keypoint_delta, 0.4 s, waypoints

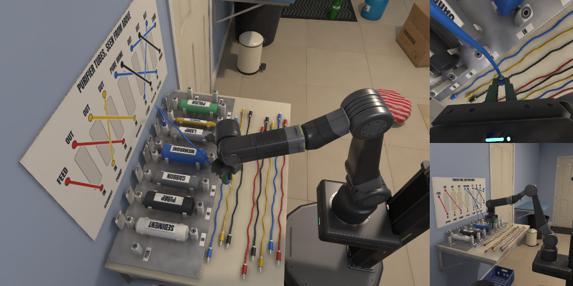R 39 903 536, 1 100 -9, 68 6 73, 13. Base. Camera 999, 0 79 61, 100 0 0

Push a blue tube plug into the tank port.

R498487629455494546433493530 B500500500
